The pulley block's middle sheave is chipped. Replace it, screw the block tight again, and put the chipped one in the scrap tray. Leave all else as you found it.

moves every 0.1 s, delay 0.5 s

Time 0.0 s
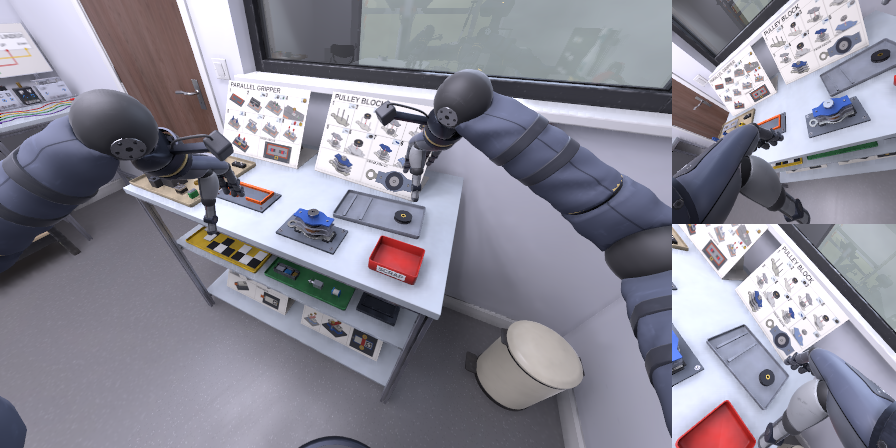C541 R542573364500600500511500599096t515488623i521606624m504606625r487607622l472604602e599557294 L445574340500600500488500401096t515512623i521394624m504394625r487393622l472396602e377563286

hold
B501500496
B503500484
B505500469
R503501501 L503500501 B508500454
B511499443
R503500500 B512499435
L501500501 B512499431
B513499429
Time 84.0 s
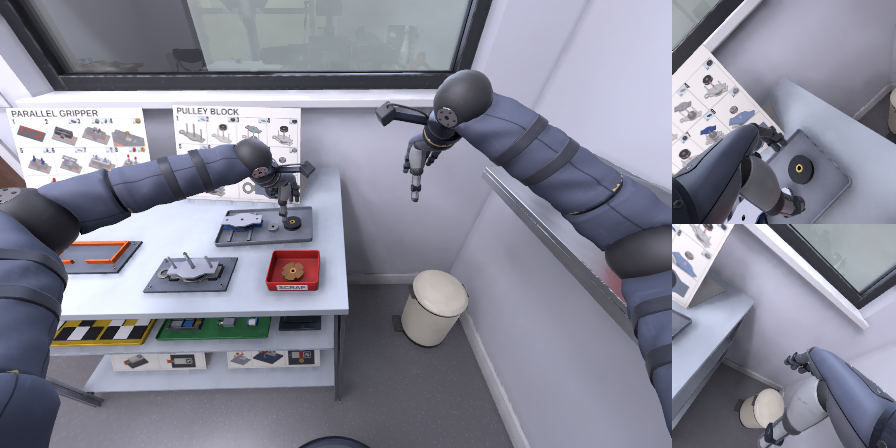C541 R542573364500600500511500599096t515488623i521606624m504606625r487607622l472604602e598557294 L467605381500600499494500400075t515498624i524408625m506409626r490460565l479461559e401554308

L500523500t500495500i500506500m500505500
L499524500t500495500i500506500
L499517500t500495500i500506500m500505500
L500510499t500495500i500506500m500505500
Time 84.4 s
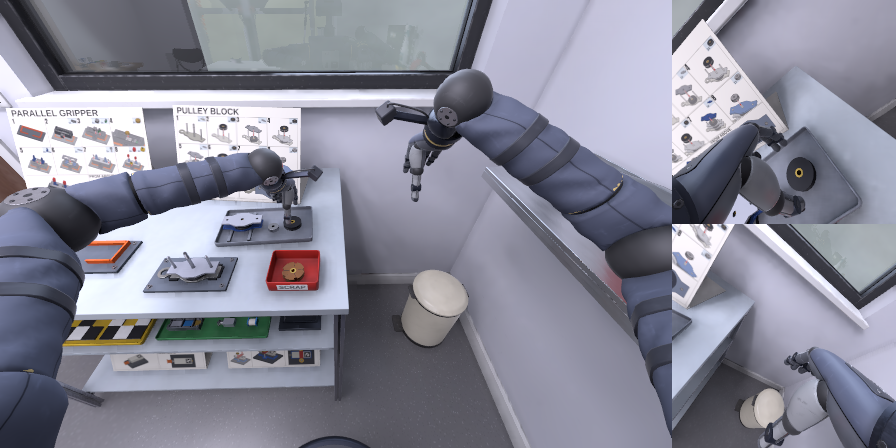C541 R542573364500600500511500599096t515488623i521606624m504606625r487607622l472604602e599557294 L466608383500600500501500400075t515498624i524408625m506409626r490460566l479461559e402555309

L501505499t500495500i500505500m500505500
Lt500495500i500505500m500505500
Lt500496500i500505500m500505500
Lt500496500i500505500m500505500
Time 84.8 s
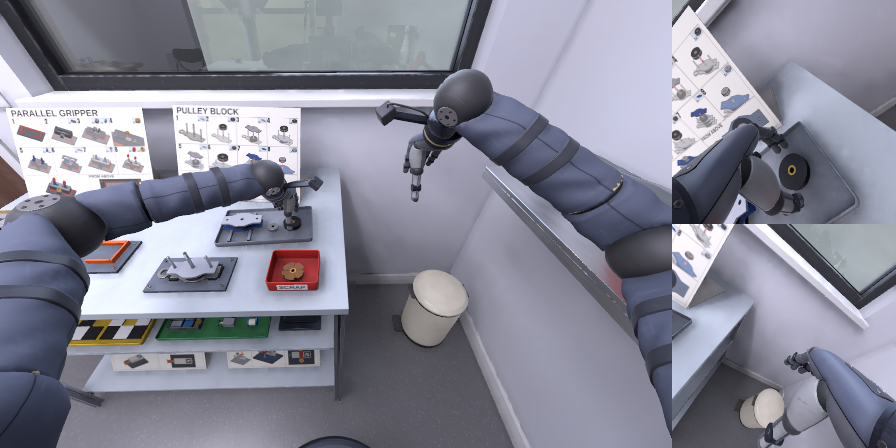C541 R542573364500600500511500599096t515488623i521606624m504606625r487607622l472604602e599557294 L466617383500600500501500400065t515494624i524414625m506413626r490460566l479461559e402559309

Lt500496500i499500500m500506500
Lt500501500m500506500
Lt501496500i499502500m500502499
Lt501490499i500505499m500504498r500499498l500500498
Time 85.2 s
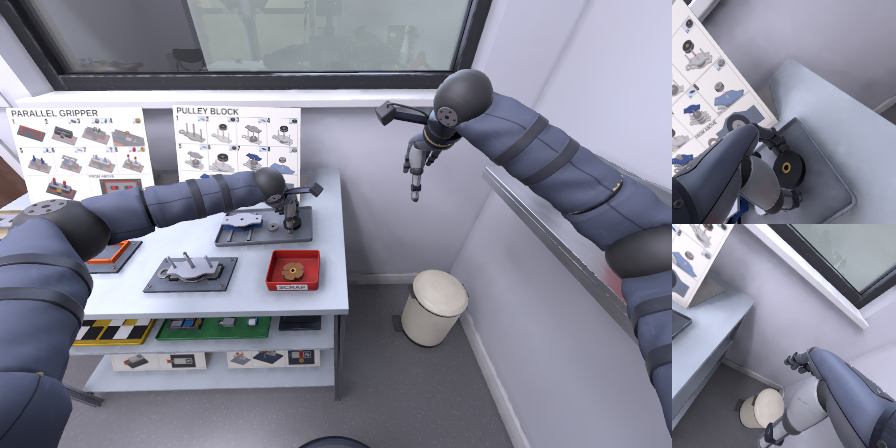C541 R542573364500600500511500599096t515488623i521606624m504606625r487607622l472604602e599557294 L466619383500600500501500400053t515488624i524421625m506419626r490460566l479461559e402560309

Lt501483498i500508499m500505498r500500497l501500497
L500498500m500506498
L500494500t500484498i499508499m500507498r500500497l501499497
L500489500r500500497
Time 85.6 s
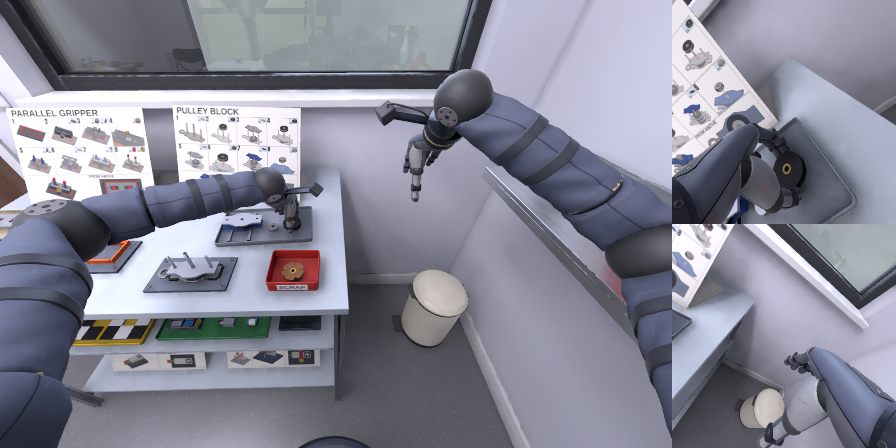C541 R542573364500600500511500599096t515488623i521606624m504606625r487607622l472604602e599557294 L466619383500600500501500400051t515488624i523422625m506424626r490460566l479461559e402560309

L500486500l500500498
L500484500t501485498r500500497l500500498e499490500
L500485500
L500491500r500499497l500499498
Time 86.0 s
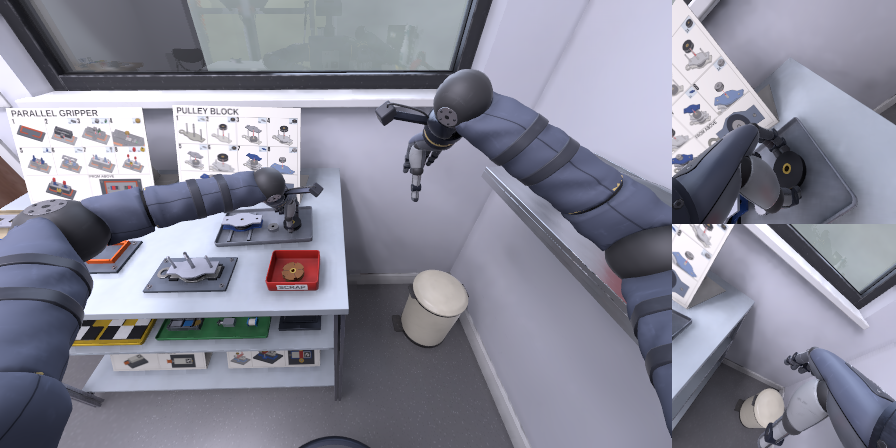C541 R542573364500600500511500599096t515488623i521606624m504606625r487607622l472604602e599557294 L466618383500600500501500400048t515486624i524423625m506423625r490460563l479461557e402560309

hold
hold
Lr500499498l500499499
L500497499
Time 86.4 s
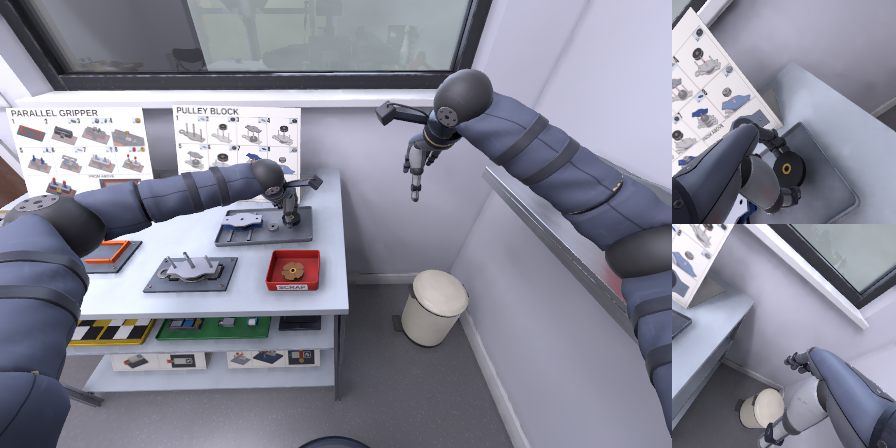C541 R542573364500600500511500599096t515488623i521606624m504606625r487607622l472604602e599556294 L466612383500600500501500400048t515486624i524423625m506424625r490460560l479460554e402556309

L499485498
L495472495m500507499r499499499l500499499
L481471484
L467478472
L460485466e460492468
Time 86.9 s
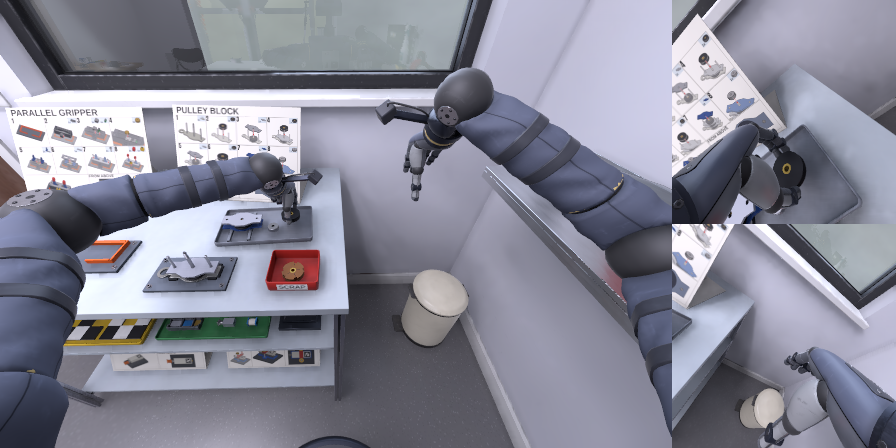C541 R542573364500600500511500599096t515488623i521606624m504606625r487607622l472604602e599556294 L466611383500600500501500400048t515486624i524423625m506424625r490459557l478459552e402556309

L458490464
L459492464
L459493464
L459493464
